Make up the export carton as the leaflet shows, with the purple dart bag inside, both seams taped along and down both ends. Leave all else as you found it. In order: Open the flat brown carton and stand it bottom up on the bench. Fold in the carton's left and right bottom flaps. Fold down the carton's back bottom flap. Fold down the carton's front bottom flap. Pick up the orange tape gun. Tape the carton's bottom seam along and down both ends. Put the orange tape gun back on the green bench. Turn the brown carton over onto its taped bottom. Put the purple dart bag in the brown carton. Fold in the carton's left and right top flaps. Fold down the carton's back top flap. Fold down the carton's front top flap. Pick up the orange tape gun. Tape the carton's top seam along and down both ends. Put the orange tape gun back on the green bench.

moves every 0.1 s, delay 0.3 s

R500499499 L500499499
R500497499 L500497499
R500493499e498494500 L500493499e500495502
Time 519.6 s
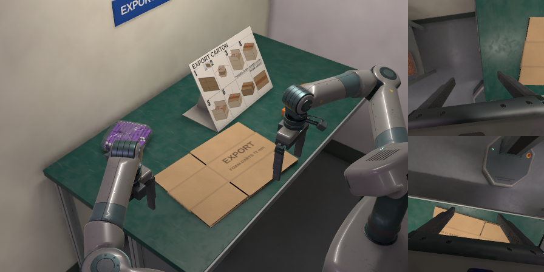C540 R569761523500600500439500420128e643706562 L451766470500600500560500580128e452708385

R500486498e498488500 L501486499e500488501
R501479498e498480500 L501479498e500481501
R501472498e498475500 L501472498e500475501
R501465499e498470500 L500465498e501470502
R500465499e498470500 L500465499e501470502
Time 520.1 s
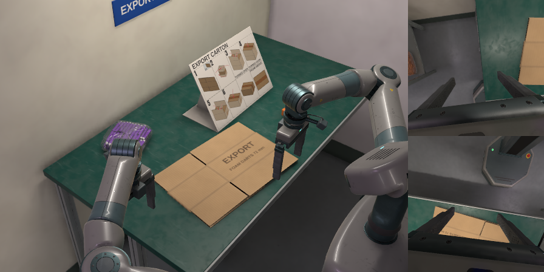C540 R569759524500600500440500420128e643705562 L451764470500600500560500580128e452706385

R500468499e498472500 L500469499e501473502
R500474499e498475500 L500474499e500477502
R500474499e498475501 L500474499e500476502
R500472499e498473501 L500472499e500474502
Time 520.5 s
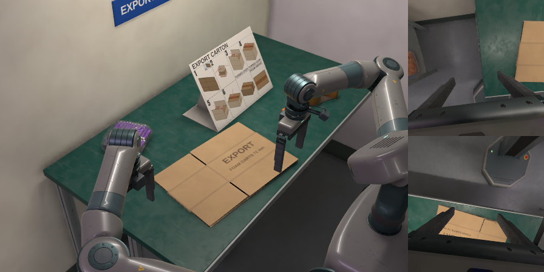C540 R569750523500600500440500420128e643696562 L451755470500600500560500580128e452697385

R501468498e498470500 L501469499e500470502
R501468498e498470500 L501468498e500470502
R501469498e498471500 L501470498e500471502
R500471499e498472500 L500471498e500472502
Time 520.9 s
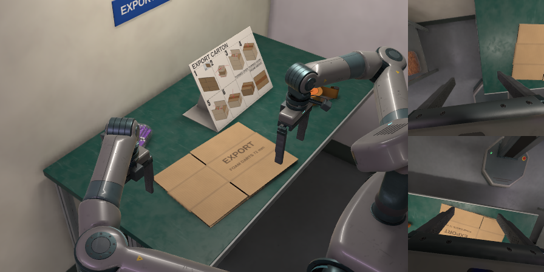C540 R569742524500600500440500420128e643688562 L451747470500600500560500580128e452689385

R500471499e498472500 L500472499e500473502
R500471499e498472500 L500471499e500473502
R500470499e498472500 L501470499e500473502
R500471498e498472500 L501471499e500473502
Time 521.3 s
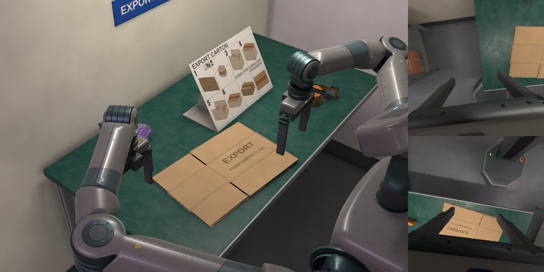C540 R569733523500600500440500420128e643679562 L451737470500600500560500580128e452680385

R500472498e498473500 L501472498e500474502
R500474498e498474500 L500474498e500475502
R501478499e498477501 L500478498e500478502
R501484499e499482501 L500484499e500484502
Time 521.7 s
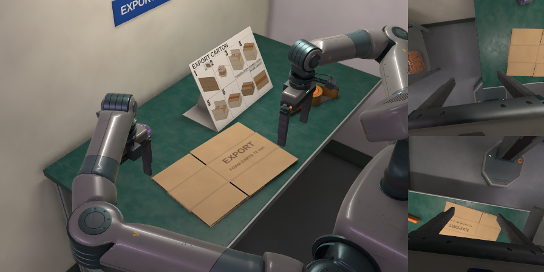C540 R569724524500600500440500420128e643670562 L451729470500600500560500580128e452671385

Le500491502
hold
hold
hold
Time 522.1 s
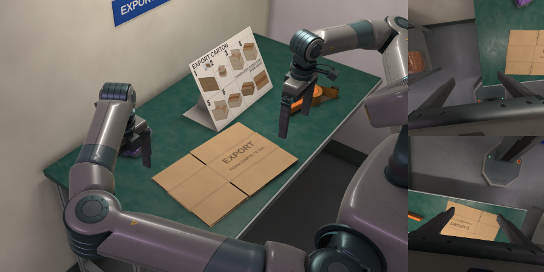C540 R569717523500600500440500420128e643663562 L451722470500600500560500580128e452664385

R500498498
B499494502
B496484504
B494472507
B492461510
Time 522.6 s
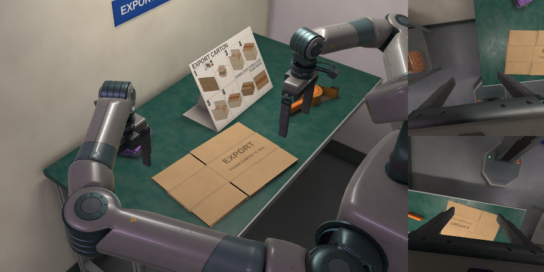C540 R569716524500600500440500420128e644662562 L451721470500600500560500580128e452663385

B490452513
B488444515
B487438516
B486435517
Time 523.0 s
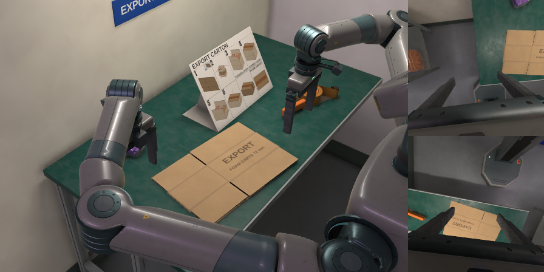C540 R574716529500600500441501419128e648662569 L457721473500600500559500581128e460663389

B486434517
B486434517
B487436517
B488442516
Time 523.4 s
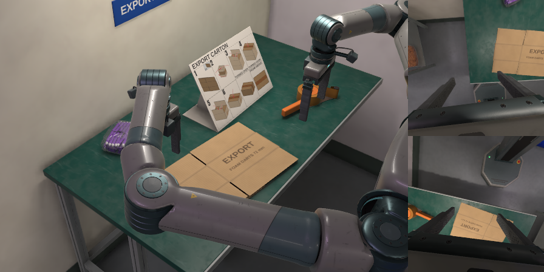C540 R588716545500600500445500417128e660662588 L474721484500600500555500584128e480663399

B490449513
B491457511
L499500496 B493467509
B495478506
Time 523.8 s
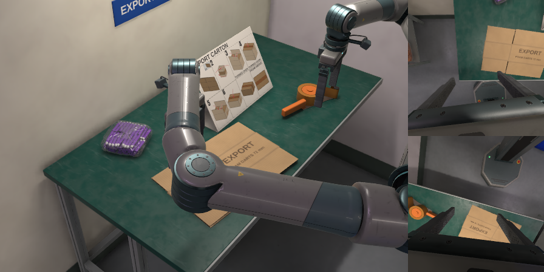C540 R601716563500600500449500414128e671662609 L490721496500600500551501586128e501663411

B497490502
hold
hold
hold
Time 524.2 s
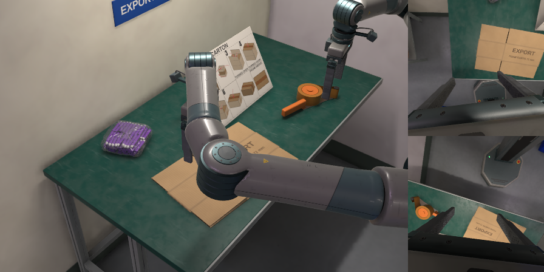C540 R608716573500600500451500413128e676661621 L499721503500600499548501588128e512663418

hold
hold
hold
hold
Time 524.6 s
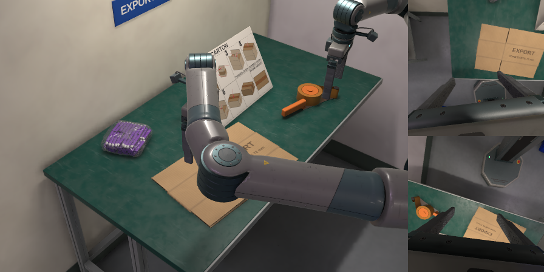C540 R608716572500600500452500413128e676661621 L499721502500600500548500588128e512663418

hold
R489516491503513503460 L508514515504499499460
R479533484505526506460 L516529534508498497460
R471549478506537509460 L523542549511497496460
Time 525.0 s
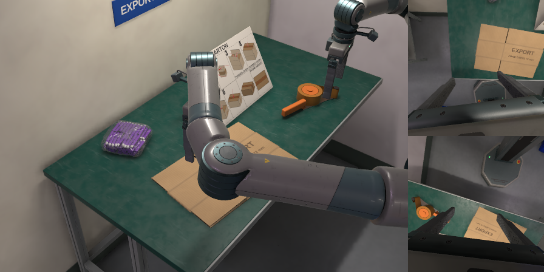C540 R609716573500600500451500413128e677662621 L499721503500600500548500588128e512663419

R466554476506541511460 L525546556512497495460
R465556475505543513460 L525548557513496495460
R466555474504543515472e443526492 L527547558513496495460e503536528
R466555473503543516500 L527547557513496495460
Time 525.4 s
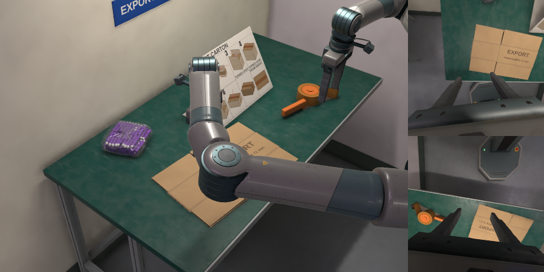C540 R604724569496600505435501424083e670663621 L503727510502600505547494588086e512668422

R466555473503543517500 L527546558513497495483
R466556473501542518500 L527547557513497495500
R465556473500542519500 L526548558514497495500
R465556473499542520500 L526547558514496495500
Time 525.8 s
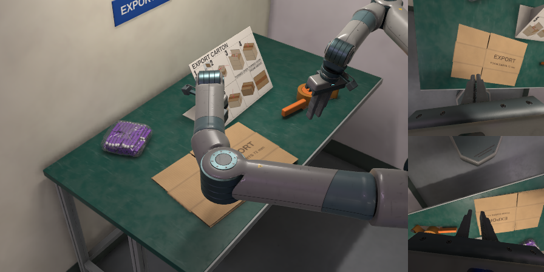C540 R593741562487598514408494461024e653671619 L511742528507598518542480588003e513679431

R466555473498541521500 L527547558514496495500e517543531
R466555474498541522500 L526546557513496495500
R466555474497540523500 L527546557513497494500
R466555475496540524500e471567461 L526546557513497494500
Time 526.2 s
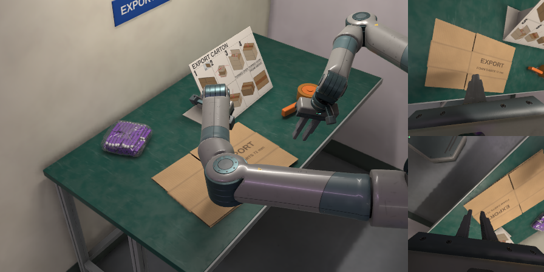C540 R582759555478595524403476503024e636687613 L519757546512594531538467586000e517692440

R468553476495537523500e472554461 L525544555513497495500
R477538482496527518500e479534471 L519532540510497496500
R486521489498516511500e487517483 L511518523
Re495506493
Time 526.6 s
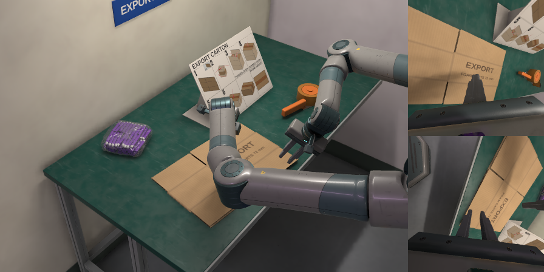C540 R571776547469589533421456543024e624708602 L527772564517588544532453582000e523705450

R499502498
hold
hold
hold
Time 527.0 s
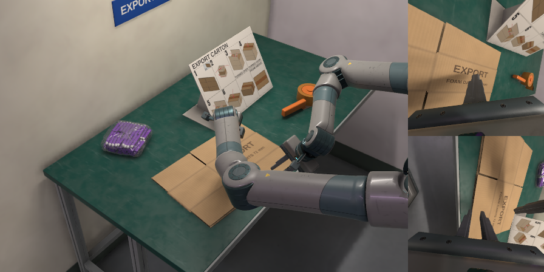C540 R565786543464585538441447561024e618716595 L531780574519584551529446579000e529713456

L501499499
hold
R501498499 L502498498
hold
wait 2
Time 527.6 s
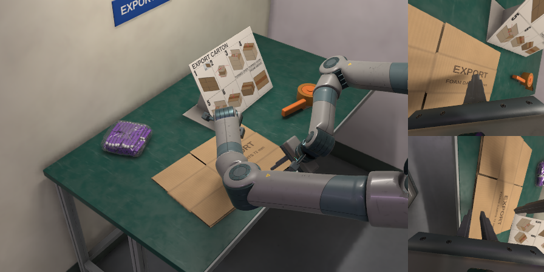C540 R565786543464585539441447561024e618716595 L531780575519584552529445579000e529713456

R499505500e496494500 L501515499
R498511501e493490500 L501530499
R497517502e494493499 L502540499
R497519503e498499499 L502538499
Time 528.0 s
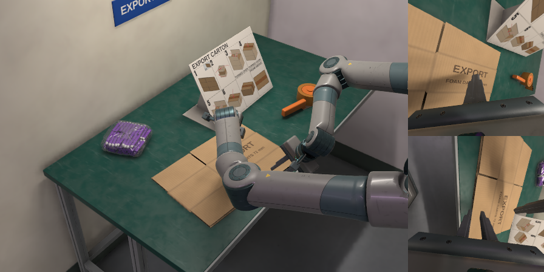C540 R565786543464585539441447561024e618716595 L532780574519584552529445579000e529713455

R497520503e501505499 L501531499
R498519503e503507499 L501523498
R499514502 L501514498
hold
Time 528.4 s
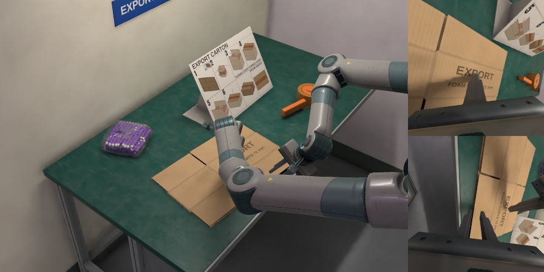C540 R564791544464585539442447561024e617715595 L532791575519584551528445579000e532718457

hold
hold
hold
hold
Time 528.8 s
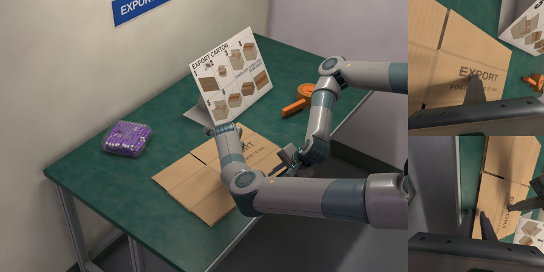C540 R563796545464585539441447561024e617716594 L532796574519583552529445578000e534721457

R498501501 L501503499
R496503504 L501505499
R493503507
R491502509
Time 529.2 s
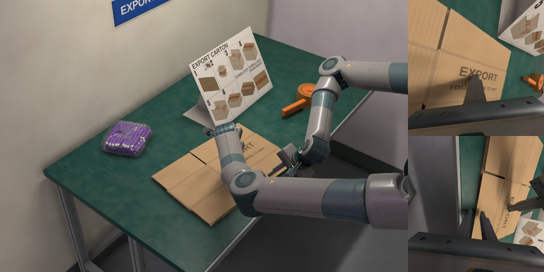C540 R563796545464585539441447561024e617717594 L532796574519583552528445578000e534721457

hold
R495499504
R498495502501500501500
R499491501
